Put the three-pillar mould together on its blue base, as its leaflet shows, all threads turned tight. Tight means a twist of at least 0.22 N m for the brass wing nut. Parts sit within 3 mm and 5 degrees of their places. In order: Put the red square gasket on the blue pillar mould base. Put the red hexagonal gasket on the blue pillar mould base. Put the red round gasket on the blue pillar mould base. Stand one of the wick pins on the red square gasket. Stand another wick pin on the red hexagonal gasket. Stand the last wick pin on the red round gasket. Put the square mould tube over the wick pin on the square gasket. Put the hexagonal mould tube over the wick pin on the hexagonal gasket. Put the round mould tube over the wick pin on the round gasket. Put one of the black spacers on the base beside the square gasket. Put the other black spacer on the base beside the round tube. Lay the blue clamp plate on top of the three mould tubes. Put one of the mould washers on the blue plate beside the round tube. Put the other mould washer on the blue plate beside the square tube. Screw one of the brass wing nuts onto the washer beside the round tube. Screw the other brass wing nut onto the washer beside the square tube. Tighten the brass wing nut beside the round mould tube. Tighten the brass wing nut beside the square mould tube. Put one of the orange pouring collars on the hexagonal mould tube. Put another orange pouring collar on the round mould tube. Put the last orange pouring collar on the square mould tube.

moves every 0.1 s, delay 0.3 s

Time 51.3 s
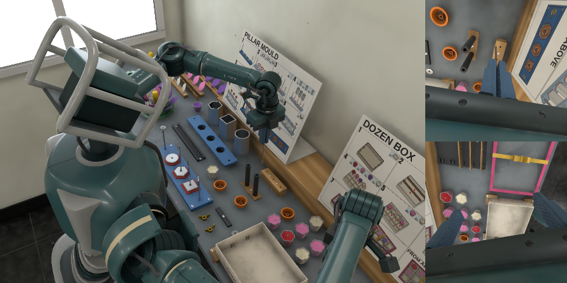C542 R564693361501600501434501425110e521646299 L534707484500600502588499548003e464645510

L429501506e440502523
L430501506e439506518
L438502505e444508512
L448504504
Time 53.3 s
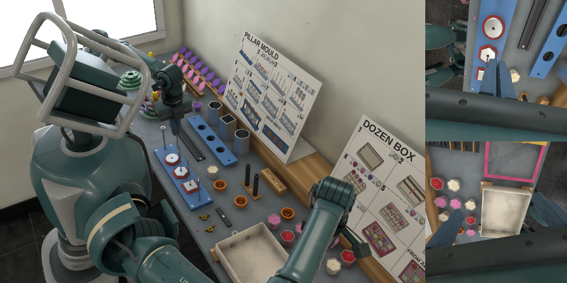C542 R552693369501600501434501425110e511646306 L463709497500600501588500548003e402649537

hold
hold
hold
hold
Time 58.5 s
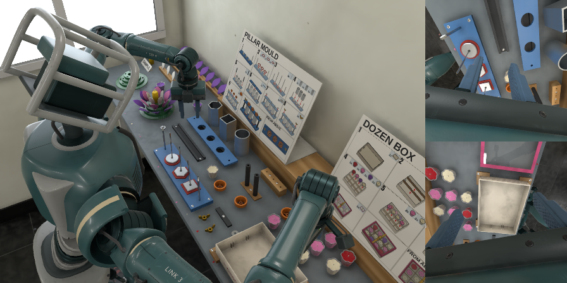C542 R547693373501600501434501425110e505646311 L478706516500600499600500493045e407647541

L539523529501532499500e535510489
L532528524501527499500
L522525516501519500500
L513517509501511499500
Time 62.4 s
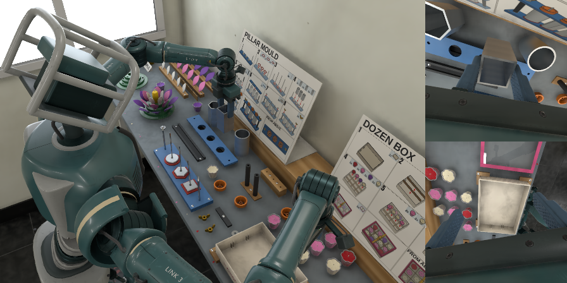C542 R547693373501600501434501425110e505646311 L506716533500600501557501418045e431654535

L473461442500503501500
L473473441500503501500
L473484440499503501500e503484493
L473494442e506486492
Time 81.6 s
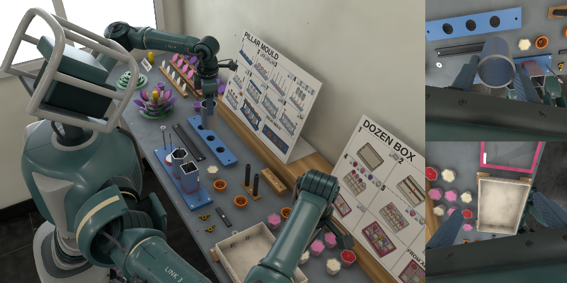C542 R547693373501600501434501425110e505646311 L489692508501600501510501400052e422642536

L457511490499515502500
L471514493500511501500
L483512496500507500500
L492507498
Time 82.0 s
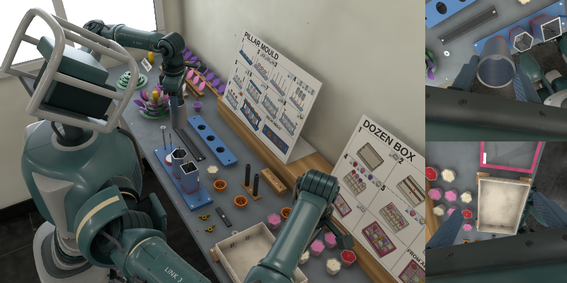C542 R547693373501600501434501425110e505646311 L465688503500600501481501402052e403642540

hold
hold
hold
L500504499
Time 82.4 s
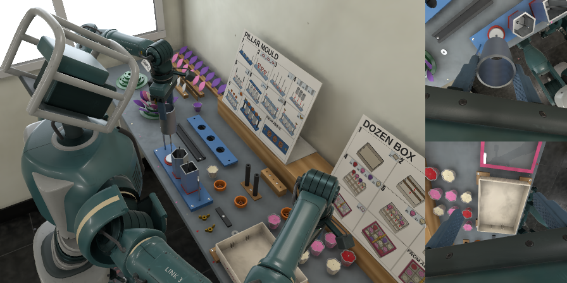C542 R547693373501600501434501425110e505646311 L458692501500600501472501404052e395646541

L500510500
L500519500
L500526500
L500530500
L500531500
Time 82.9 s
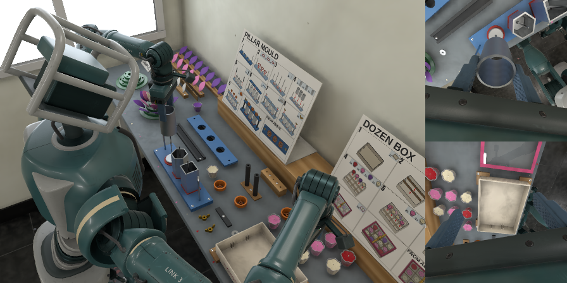C542 R547693373501600501434501425110e505646311 L458694501500600501472501404052e395647541

L500532500e501508501
L500532500e502509501
L500531500e503510501
L500529500e501509502
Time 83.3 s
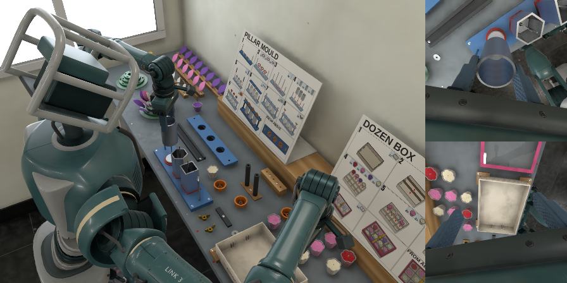C542 R547693373501600501434501425110e505646311 L458706501500600501472501404052e396651542

L500521500499500500500e503506500
L500514500
L500509500500500500500
L499506500
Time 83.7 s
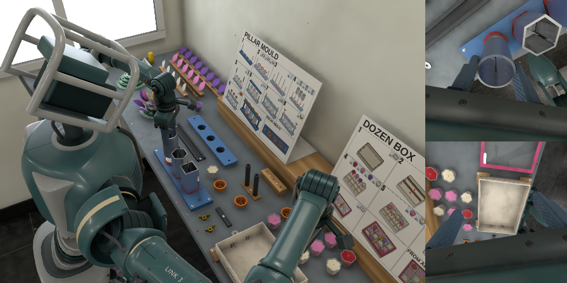C542 R547693373501600501434501425110e505646311 L458719501500600501472501404052e397655543

L500505500
L500506500
L500506500
L500504500
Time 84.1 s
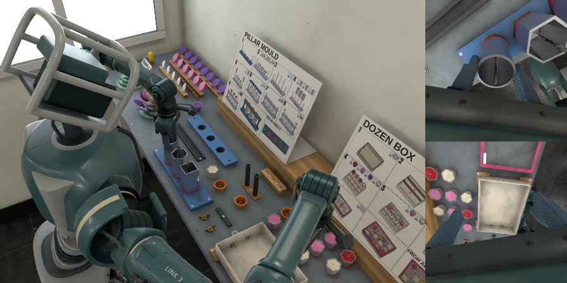C542 R547693373501600501434501425110e505646311 L458725501500600500472500404052e397657543

hold
hold
L500503500500500500510
L500503500500500500508
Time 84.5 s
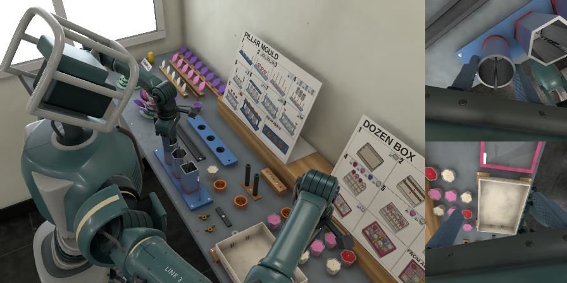C542 R547693373501600501434501425110e505646311 L458727501500600501472501404052e397658543

hold
hold
hold
hold
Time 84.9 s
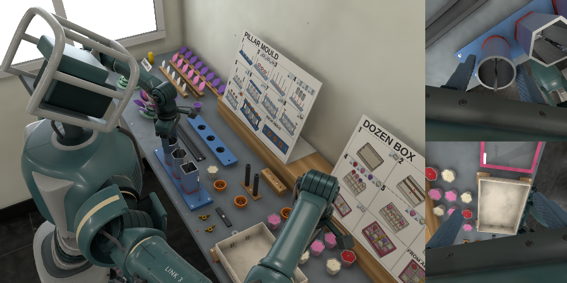C542 R547693373501600501434501425110e505646311 L458727501500600501472501404061e398658543

L500494500
L500485500
L500472500
L500463500
L500461500
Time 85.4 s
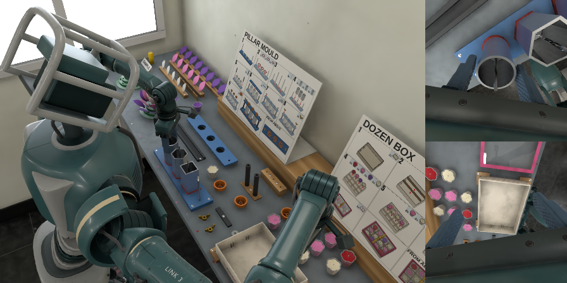C542 R547693373501600501434501425110e505646311 L458727501500600501472500404060e397658543

L501466499500500501495
L506477496e509487498
L514488493
L526496487
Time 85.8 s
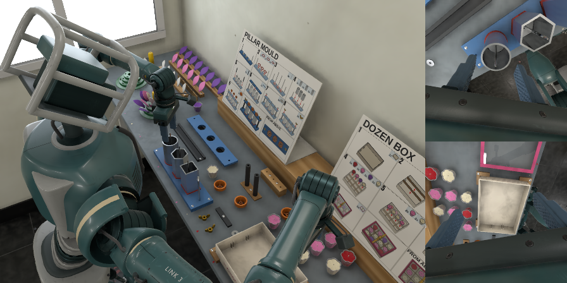C542 R547693373501600501434501425110e505646311 L458712501500600501472501404060e396653543

L537499481500500500495
L547500475
L554500471500500499495e561490482
L558500469e561492476
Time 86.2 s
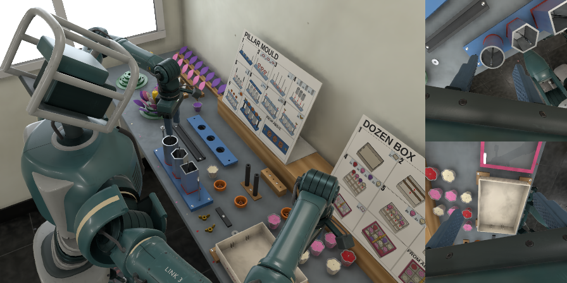C542 R547693373501600501434501425110e505646311 L462706499499600501472500404055e404649542

L558500469500500499495e558494471
L559500469
L559501469500500499496
L558505469
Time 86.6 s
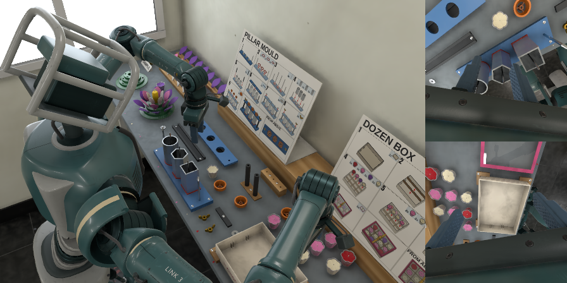C542 R547693373501600501434501425110e505646311 L486706486500600501472501404045e429645534

L557511470500500499496
L549521475
L540527480
L528523487
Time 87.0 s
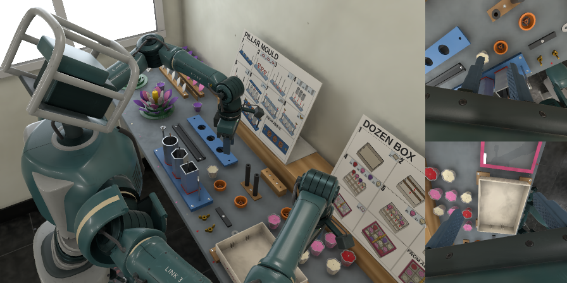C542 R547693373501600501434501425110e505646311 L511707472499600501472501404036e452646518

L517515493
L508507498
hold
hold
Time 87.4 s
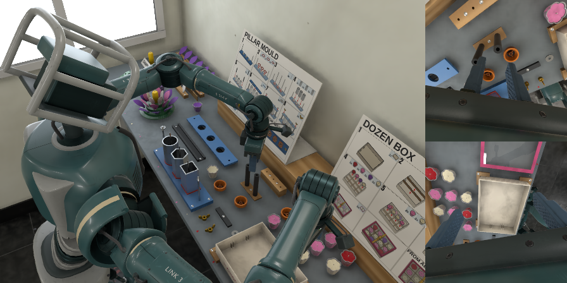C542 R548693373501600501434501425110e505646311 L528716463499600501472500404032e465653502

hold
L500505500
L500511501
L500516501
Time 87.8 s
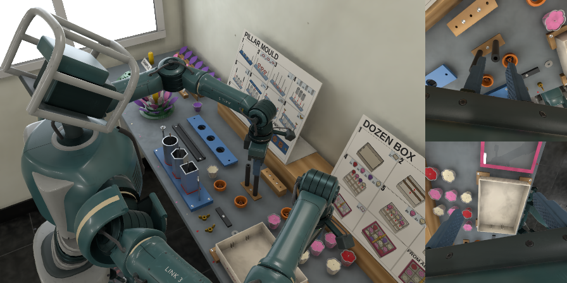C542 R547693373501600501434501425110e505646311 L530718462500600501472501404032e466654500

L501517501
L500519500
L500519500
L500518500
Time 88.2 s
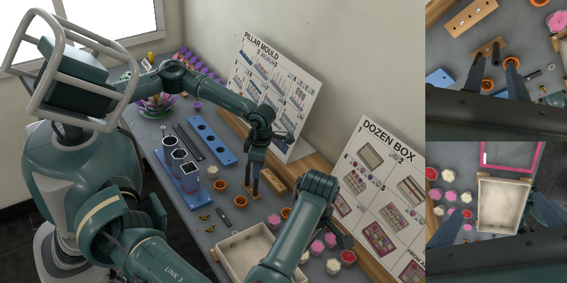C542 R547693373501600501434501425110e505646311 L530723463500600501472501404032e466656500

L500517500
L500514500
L500510500
hold
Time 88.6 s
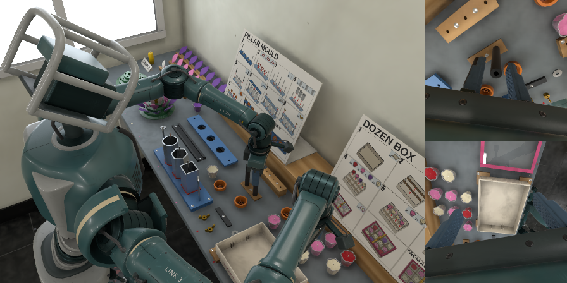C542 R547693373501600501434501425110e505646311 L530730462500600501472501404032e467661500

hold
L500500500500500500467
hold
hold
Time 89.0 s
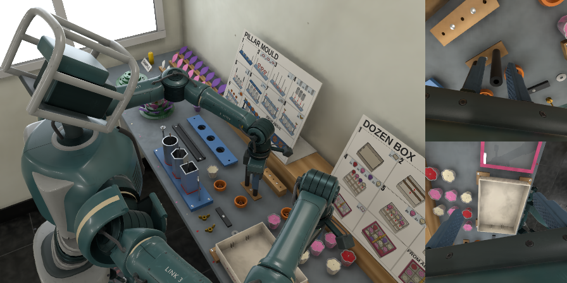C542 R547693373501600501434501425110e505646311 L530734463500600501472501404032e467663500

hold
hold
hold
hold
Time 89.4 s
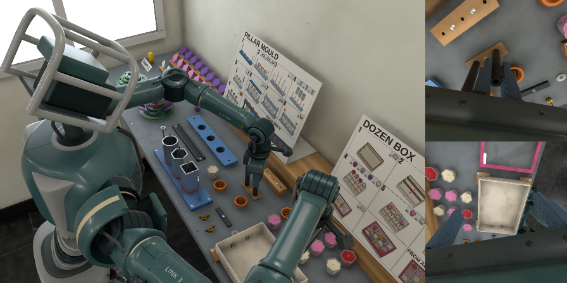C542 R547693373501600501434501425110e505646311 L530734463500600501472501404014e467663500

hold
L500493500
L500483500e499488501
L499469500e497480503
L497457500500499500500e496476504
L488448498500494500500e491470509
L477445495500489500500e486467514
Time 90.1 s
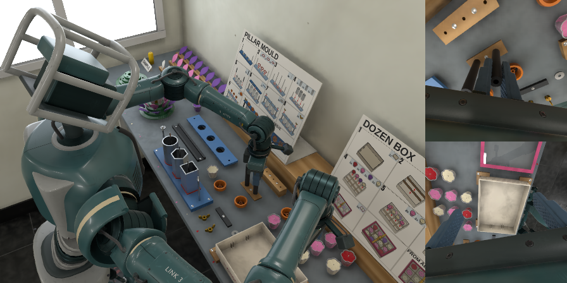C542 R547693373501600501434501425110e505646311 L530731462500600501472501404014e467661500

L461450492500481501500e480466519
L448459490499475501500
L439474489500470501500
L435487488500468501500
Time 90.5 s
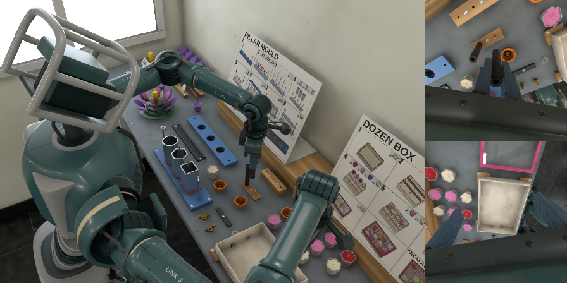C542 R547693373501600501434501425110e505646311 L525710462501600501480501402014e463648504

L440498488499470501500
L450503490499475501500e482487512
L466507493500483502500
L479509496500489501500
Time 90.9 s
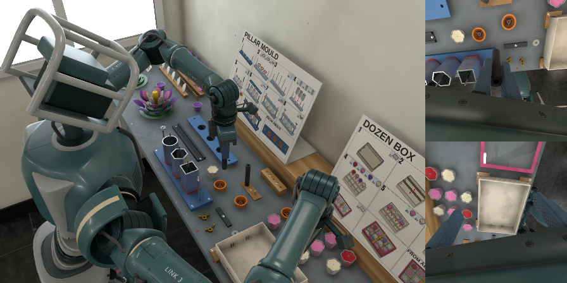C542 R547693373501600501434501425110e505646311 L501697457501600501521501402014e452637514

L490507498
hold
hold
hold
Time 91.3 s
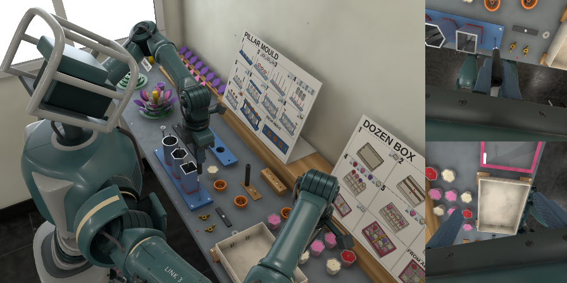C542 R547693373501600501434501425110e505646311 L485699454501600501547501412014e447633517

L500504500
L500508500499500501500
L500508500
L501507501
L500507501
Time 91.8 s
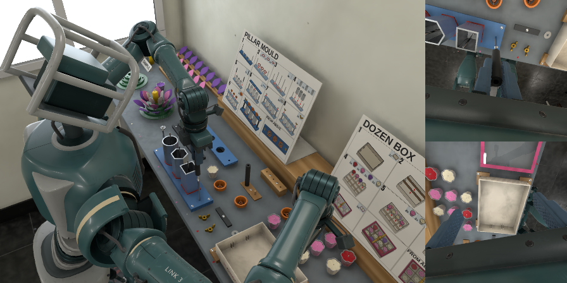C542 R547693373501600501434501425110e505646311 L484700454500600501548500412014e447634518

L500508500
L500512500
L500517500
L500521500
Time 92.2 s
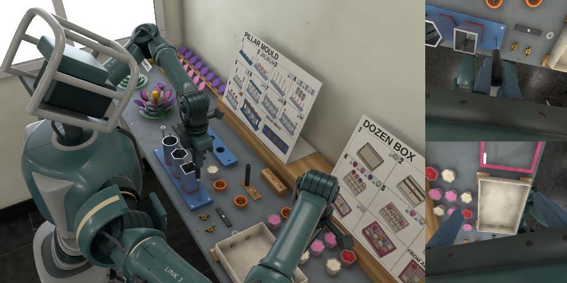C542 R547693373501600501434501425110e505646311 L485704454500600500548500412014e447636518

L500523500
L500523500
L500523500e505508498
L500523500
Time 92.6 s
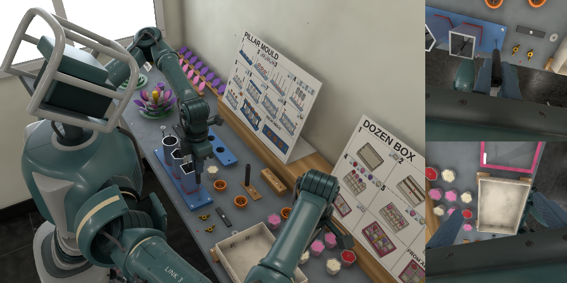C542 R547693373501600501434501425110e505646311 L484711454500600500548500412014e449639518

L500523500
L500523500
L500522500
L500518500
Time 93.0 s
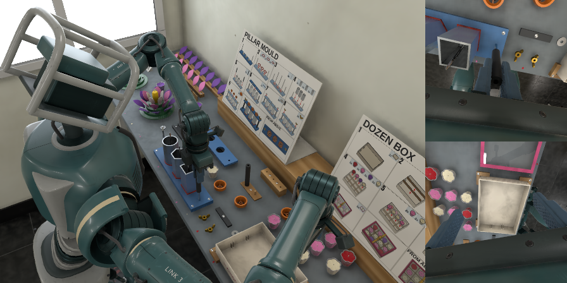C542 R547693373501600501434501425110e505646311 L484721454499600500548500412014e451643518

L500513500
L499507500
hold
hold
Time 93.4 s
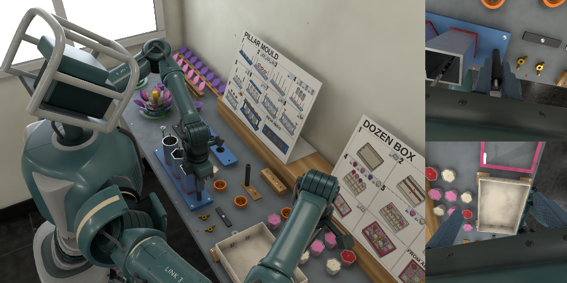C542 R547693373501600501434501425110e505646311 L484730454500600500548500412014e453649517

L500502500500500500510
L500502500500500500508
hold
hold
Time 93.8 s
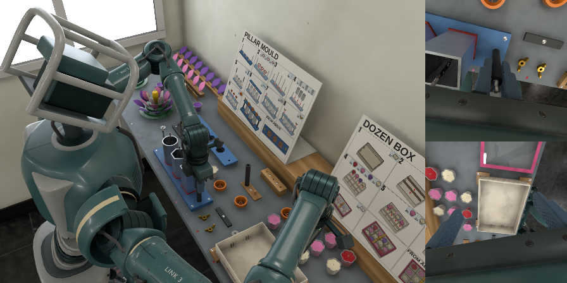C542 R547693373501600501434501425110e505646311 L484731454500600500548500412014e453649517

L500500500
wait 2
L500493500
L500485500
L500472500
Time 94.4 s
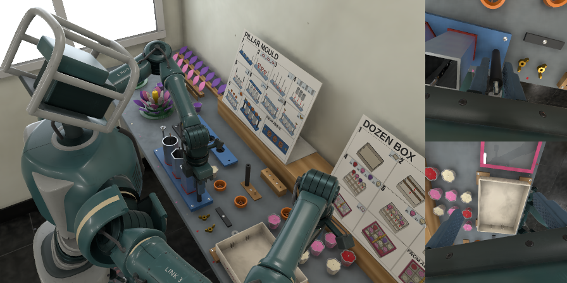C542 R547693373501600501434501425110e505646311 L484732454500600500548500412022e453650517

L500462500
L501462500
L502469501e493483500
L510482505e496490500
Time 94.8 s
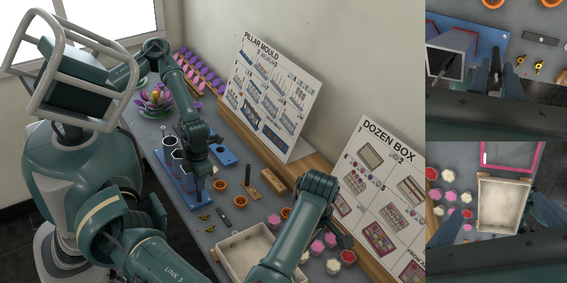C542 R547693373501600501434501425110e505646311 L484725454500600500548500412022e452646518

L520492509e500498499
L532498515e504504498
L543499521500500500510
L553500526
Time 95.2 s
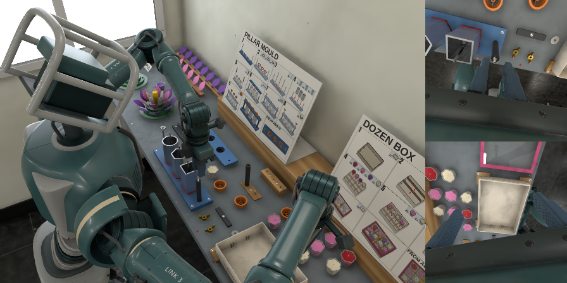C542 R547693373501600501434501425110e505646311 L486712455500600500548500412022e449640518

L556502527
L551507525
L542512520501500499500
L530514514
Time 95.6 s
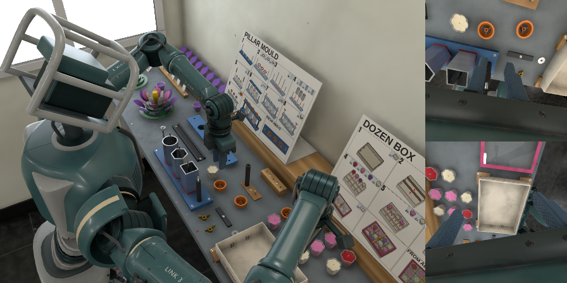C542 R547693373501600501434501425110e505646311 L501712462500600500548500412027e452643516

L518512509
L508508504
L503503501
hold
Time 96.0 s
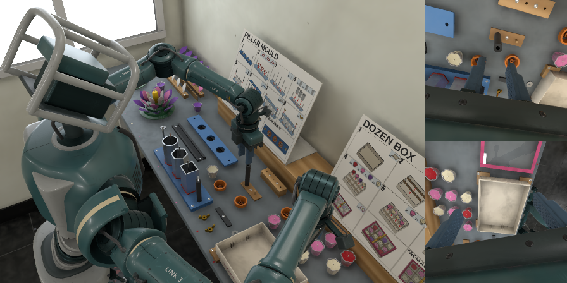C542 R547693373501600501434501425110e505646311 L522716472499600500548501412032e459649511

L500500500
hold
L500505501
L500510501
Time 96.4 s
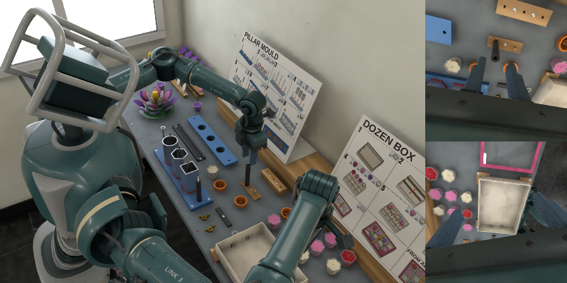C542 R547693373501600501434501425110e505646311 L524718473500600501548501412032e460651510

L500515501
L500517500e501504499
L500518500e501505499
L500517500
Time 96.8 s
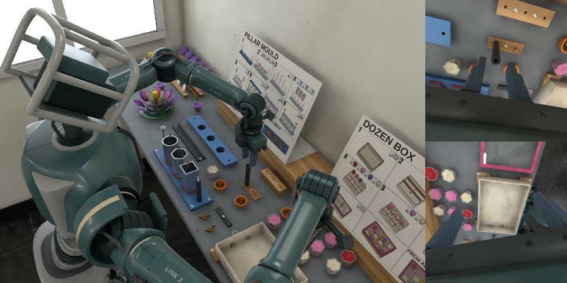C542 R547693373501600501434501425110e505646311 L524721473500600501548501412032e460652510

L500518500
L500518500
L500514500
L500509500
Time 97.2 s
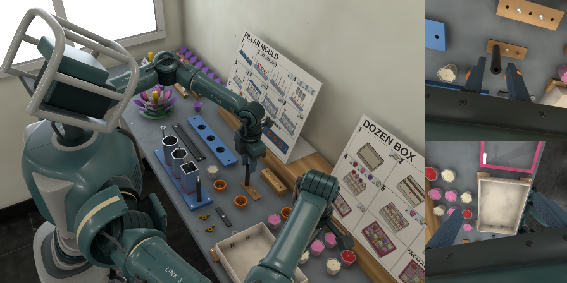C542 R547693373501600501434501425110e505646311 L524728474500600501548501412032e461654509

hold
hold
hold
L500500500500500500468
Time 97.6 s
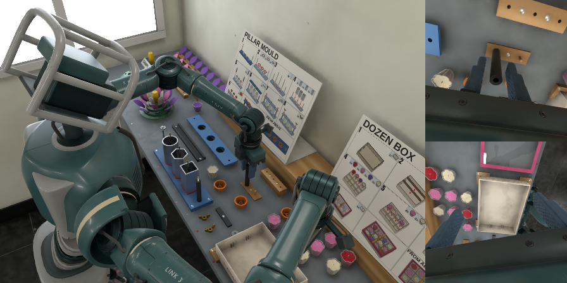C542 R547693373501600501434501425110e505646311 L524733474500600501548501412032e461658509

hold
L500500500
hold
hold
hold
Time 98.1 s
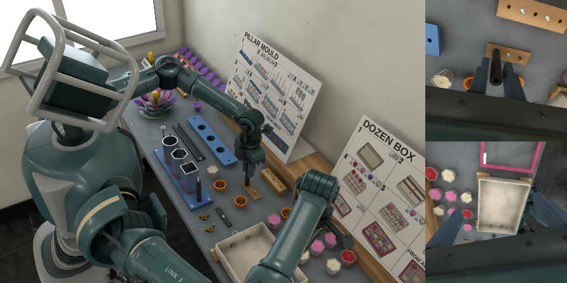C542 R547693373501600501434501425110e505646311 L524734474500600501548501412018e461658509

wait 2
L500494500
L500486500
L499473500
L496462502
